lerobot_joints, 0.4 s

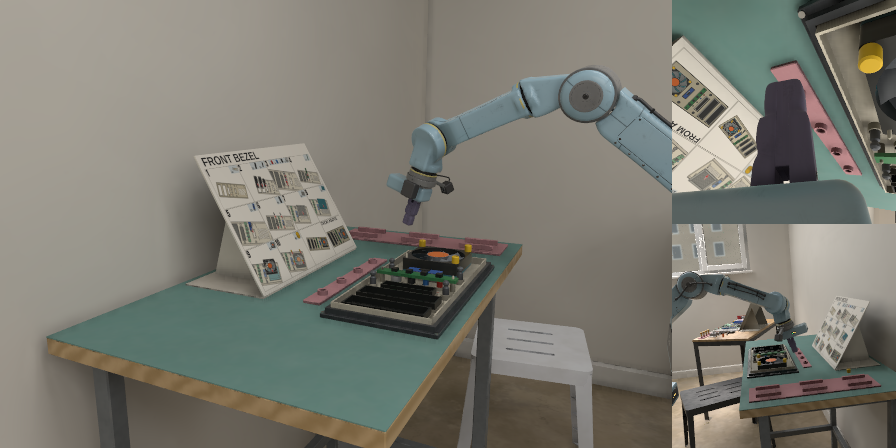R joints -3 43 -10 71 -6 58 -98, 733 -30 99, 29 -1 -96, -92 28 -28, 0. Torso joints 417. Base. Camera 305 1166 352, 45 -87 -21, -89 -46 0
{"j1.pos": -2.9, "j2.pos": 43.5, "j3.pos": -10.2, "j4.pos": 70.8, "j5.pos": -5.7, "j6.pos": 57.7, "j7.pos": -97.7, "grip.pos": 0, "t1.pos": 417.3, "forward.pos": 0.0, "left.pos": 0.0, "turn_left.pos": 0.0}

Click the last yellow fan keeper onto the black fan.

{"j1.pos": 2.1, "j2.pos": 52.0, "j3.pos": -6.0, "j4.pos": 58.2, "j5.pos": -2.6, "j6.pos": 39.0, "j7.pos": -100.4, "grip.pos": 1, "t1.pos": 417.3, "forward.pos": 0.0, "left.pos": 0.0, "turn_left.pos": 0.0}
